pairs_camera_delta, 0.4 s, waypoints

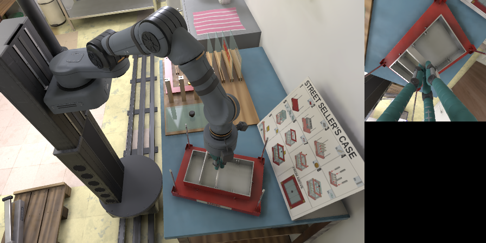R 131 154 835, 10 62 78, 96 16 -25, 7. Base. Camera 875, -10 -62 -77

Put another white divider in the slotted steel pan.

position x=-1 y=+7 z=+9 rotation rx=-0.3 ry=-0.3 rz=+0.3 grip=-7 | base forward=+0 left=+0 turn_left=+0.0
